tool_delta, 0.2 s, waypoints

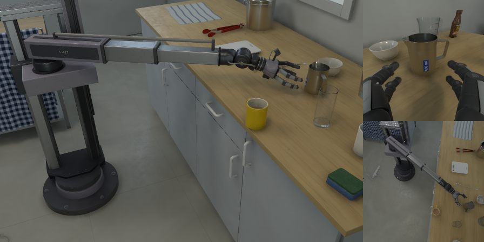R 471 729 1379, 93 31 -17, -18 0 -98, 100, tips 18 -58 147, 18 58 147, -18 58 147, -18 -58 147. Camera 792, -2 56 83, 100 4 0

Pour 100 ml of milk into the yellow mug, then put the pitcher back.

R491500474500500500501t500499500i500501500m500501500r500500500
